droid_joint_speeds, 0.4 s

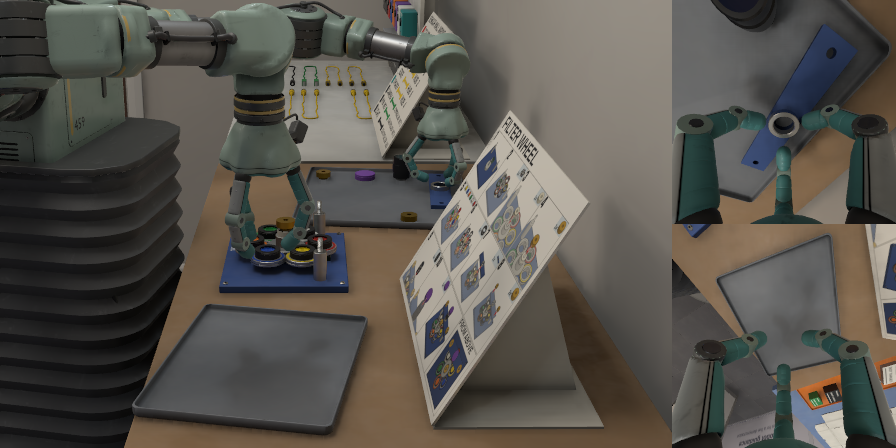R joints 120 54 -116 109 -105 101 -114, 457 -300 158, 0 0 -100, 69 -73 0, 46, tips 0 -31 146, 27 16 147, -27 15 146. L joints 90 41 -102 50 -112 97 46, 618 423 26, 0 0 -100, 39 92 0, 44, tips 0 30 133, 26 -15 133, -26 -15 133. Torso joints 335. Base. Camera 753 -1381 573, -17 93 -33, 98 19 1

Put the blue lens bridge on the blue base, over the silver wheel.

[0.00, 0.00, 0.00, 0.00, 0.00, 0.00, 0.00, 0.68, 0.000, 0.000, 0.000, 0.000, 0.000, 0.000, 0.000, 0.000, 0.000, -0.05, -0.01, 0.01, -0.03, 0.01, -0.05, 0.00, 0.69, 0.000, 0.000, 0.000, 0.000, 0.000, 0.000, 0.000, 0.000, 0.000, 0.000, 0.000, 0.000, 0.000]
